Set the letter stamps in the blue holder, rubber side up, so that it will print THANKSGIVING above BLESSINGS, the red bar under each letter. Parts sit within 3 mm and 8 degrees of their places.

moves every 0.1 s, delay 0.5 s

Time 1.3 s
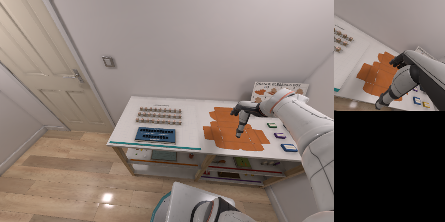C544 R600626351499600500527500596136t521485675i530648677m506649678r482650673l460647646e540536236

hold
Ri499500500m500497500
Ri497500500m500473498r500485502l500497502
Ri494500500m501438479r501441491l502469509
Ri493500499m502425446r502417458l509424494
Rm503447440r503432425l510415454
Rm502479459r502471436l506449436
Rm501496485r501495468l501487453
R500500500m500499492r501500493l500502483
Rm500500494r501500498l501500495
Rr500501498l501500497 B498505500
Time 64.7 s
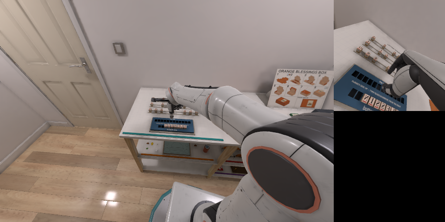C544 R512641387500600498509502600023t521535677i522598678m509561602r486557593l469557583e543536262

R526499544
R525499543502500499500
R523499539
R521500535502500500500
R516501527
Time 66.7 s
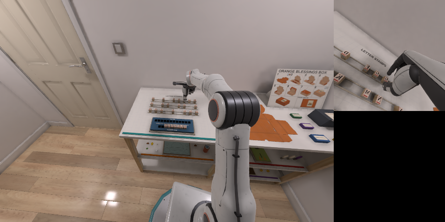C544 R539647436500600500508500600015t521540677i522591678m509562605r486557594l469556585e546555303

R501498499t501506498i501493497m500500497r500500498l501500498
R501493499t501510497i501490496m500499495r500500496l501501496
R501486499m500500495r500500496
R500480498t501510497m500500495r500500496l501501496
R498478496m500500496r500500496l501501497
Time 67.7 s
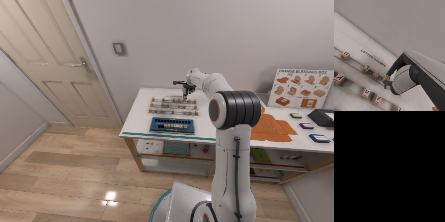C544 R539646436500600500508500600006t522545676i522583678m509562600r486557589l470557580e546554303

R477498461
R476499460m500501497r499502498
R476499460
R476499460
R476499460499500500500
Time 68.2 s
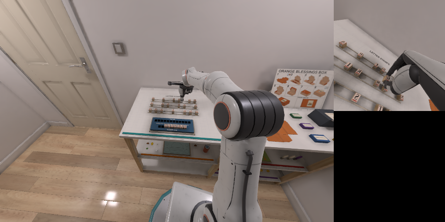C544 R530639421500600501508499600006t522545676i522583678m509562593r486558582l469559574e544546291

R475499460
R476499461
R476500460
R476499461
R477499463
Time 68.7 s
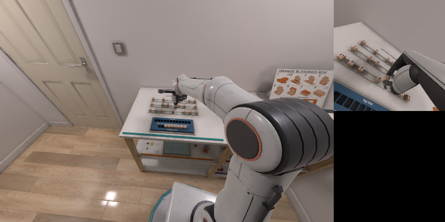C544 R517639400500600501508499600006t522545676i522583678m510564589r486560580l469559573e542539274

R479499465
R483500470
R486500477
R489501483499500501500
R493503488
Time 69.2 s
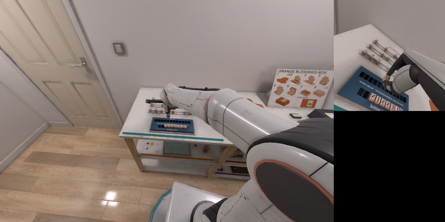C544 R504639379501600501508499600006t522545676i522583678m510564589r486560580l469559573e543535259

R497502493
hold
hold
hold
R501506501497500500500
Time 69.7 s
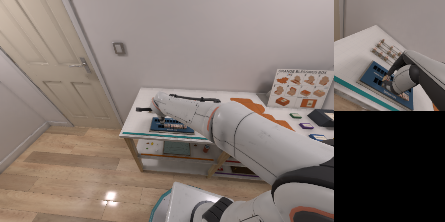C544 R496639366500600501508499600006t522545676i522583678m510564589r486560580l469559573e546535251

R501512502496501500500
R501513502497501500500
R500509500
R501507499
R501507499
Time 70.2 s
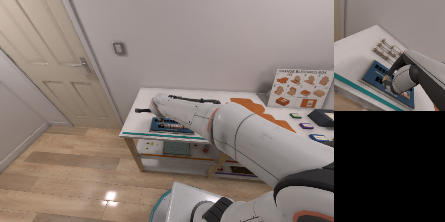C544 R495640365500600500508500600006t522545676i522583678m510564589r486560580l469559573e546535251

R501508500
R501509499
R501505499
hold
hold
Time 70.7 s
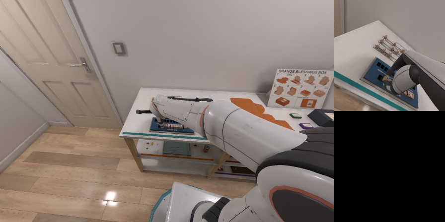C544 R495646366500600496509504599006t522545676i522583678m510564589r486560580l469559573e544535255

Rt500508498i501493498r500501499
Rt500503499i500498499
Rt500499500i500501500r500499500
Ri500501500r500499500
R501498500t500498500i500502500
R501497500t501500500i500500499
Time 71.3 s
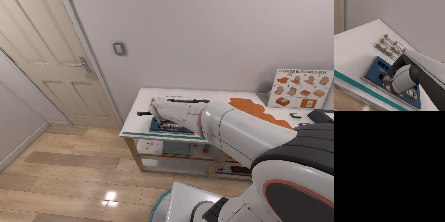C544 R495649366500600496509504600006t522545676i522583678m510564589r486560580l469559573e543535256

R501491499t500497500i499503500
R501484500t500492500i499511500m500499506r500500504l501498503
R500482508t500491500i499512500r500499505l501497505
R499485517501500500500t500495500m500497507r500496506l501496505
R499492525t500499500m499499508r500498508l500499506
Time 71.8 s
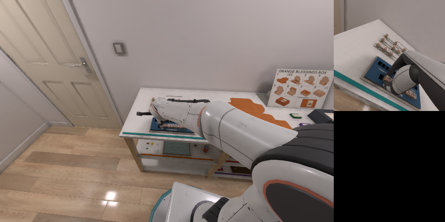C544 R495649366500600496509504600010t521543677i522585678m510564589r486559580l469559573e543535256

R498496531501500500500m499500507l500500505
R498499535m499501506r500501505l500501504
R498499535502499500500m500500503r500500503
R498499535m500501503r500500502l501500502
R498499534
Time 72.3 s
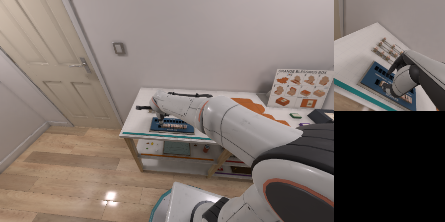C544 R494642371500600497509503600023t521535677i521597678m510561597r486556586l470555578e543535256

R498499534502500500500
R498500532
R499502527502500501500
R499503520503500501500
R500502509
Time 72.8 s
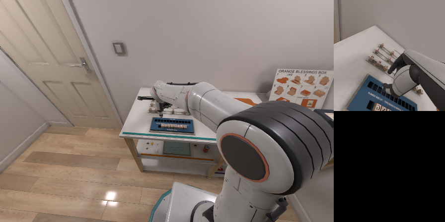C544 R493641388500600497508503600023t521535677i521598678m509561604r486557593l469556583e537538270

hold
R501499499
hold
R501500499t500503500i500499500
R501506499500500500500t500505500i500496500
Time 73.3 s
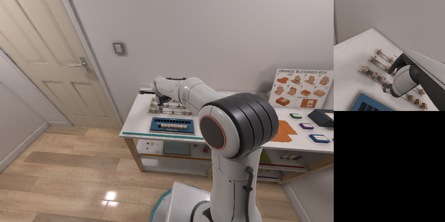C544 R492643404500600499508501600023t521535677i521598678m509562605r486557593l470556584e533543282

R501512499t500505500
R501515499t500504500i500496500
R500512499t500504500i500496500
R501509498t500504500i500496500
R501506498t500504500i500496500
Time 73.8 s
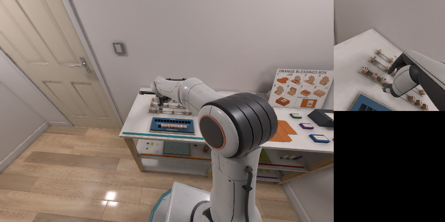C544 R492643405500600500508500600022t521537677i522598678m509562605r486557593l470556584e533543282

Rt500504500i500496500
Rt500504500i500496500
Rt500504500i500495500
R500498499t500504500i500495500
R500493499t500501499i500498499
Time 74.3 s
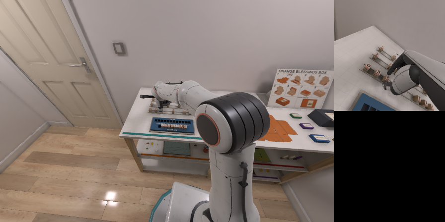C544 R492650404500600500508500600012t522544677i522592678m509562605r486557593l470556584e532544284

R501486499t500505498i500496498m500500498r500500498l500500499
R501480499t500509497i501492497m500500495r500500496l500500496
R501479496t500510498i501492498r500500496l501501496
R500480486t501509498m500500495r500500496l501501496
R499483475m500500496r500500496l501501497
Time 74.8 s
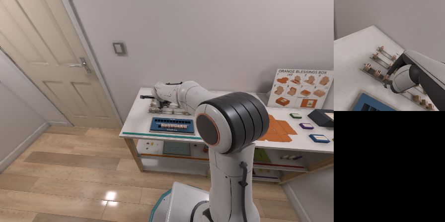C544 R492651405500600500508500600005t522548677i522587679m509562605r486557593l470556584e532544284

R498489467m500500496r500501496l500501497
R498494464m500500496r500501496l500501497
R498498463m500500496r500501496l500501497
R498499462m500500496r499501496l500501497
R498499461m500500496r499501497l500501497
